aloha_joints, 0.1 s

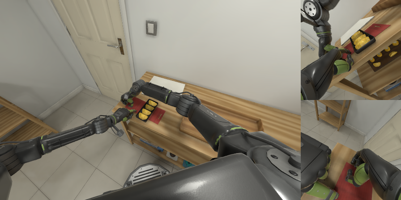R joints 60 8 -69 55 70 -53 -5, 566 38 -3, -19 7 -98, 69 72 -8, 10, tips 17 29 106, 18 65 108, 6 43 74, -10 40 66, -21 39 60. L joints 56 41 -94 103 11 -26 57, 468 42 -12, 22 -22 -95, -67 68 -31, 0, tips 32 -78 94, 29 -111 121, 5 -40 64, -10 -38 59, -22 -38 54. Torso joints 448. Base. Head -14 50. Camera 97 -17 593, 62 -16 -77, -24 -97 0
[0.977, 0.720, -1.640, 1.803, 0.193, -0.460, 0.994, 0.00, 0.032, -0.078, 0.094, 0.029, -0.111, 0.121, 0.005, -0.040, 0.064, -0.010, -0.038, 0.059, -0.022, -0.038, 0.054, 1.040, 0.148, -1.209, 0.966, 1.222, -0.928, -0.082, 0.10, 0.017, 0.029, 0.106, 0.018, 0.065, 0.108, 0.006, 0.043, 0.074, -0.010, 0.040, 0.066, -0.021, 0.039, 0.060, 0.448, 0.000, 0.000, 0.000, -0.243, 0.872]

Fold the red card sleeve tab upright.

[0.995, 0.706, -1.671, 1.790, 0.226, -0.478, 0.981, 0.00, 0.032, -0.078, 0.094, 0.029, -0.098, 0.124, 0.005, -0.040, 0.063, -0.010, -0.037, 0.059, -0.022, -0.038, 0.055, 1.039, 0.151, -1.209, 0.969, 1.222, -0.930, -0.081, 0.10, 0.017, 0.030, 0.106, 0.017, 0.065, 0.107, 0.006, 0.043, 0.074, -0.010, 0.040, 0.067, -0.020, 0.039, 0.060, 0.448, 0.000, 0.000, 0.000, -0.241, 0.872]
